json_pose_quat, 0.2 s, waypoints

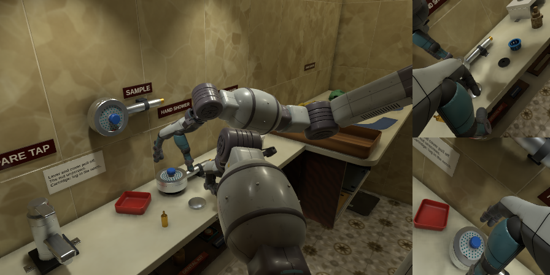R 805 166 916, 3 1 -100, 100 8 3, 115, tips 21 -10 153, 34 125 154, 9 126 154. L 597 196 864, -1 1 -100, -91 42 1, 16, tips 24 -33 134, 25 -84 135, 9 -55 93. Camera 226 749 1348, 55 -73 -39, -80 -60 -2
{"right": {"position": [0.805, 0.166, 0.916], "rotation": [0.008, 0.680, 0.734, 0.012], "gripper": 0.115, "thumb": [0.021, -0.010, 0.153], "index": [0.034, 0.125, 0.154], "middle": [0.009, 0.126, 0.154]}, "left": {"position": [0.597, 0.196, 0.864], "rotation": [0.002, 0.539, -0.842, -0.006], "gripper": 0.016, "thumb": [0.024, -0.033, 0.134], "index": [0.025, -0.084, 0.135], "middle": [0.009, -0.055, 0.093]}}

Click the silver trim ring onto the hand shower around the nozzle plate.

{"right": {"position": [0.784, 0.164, 0.930], "rotation": [0.008, 0.679, 0.734, 0.010], "thumb": [0.021, -0.011, 0.153]}, "left": {"index": [0.026, -0.084, 0.135]}}
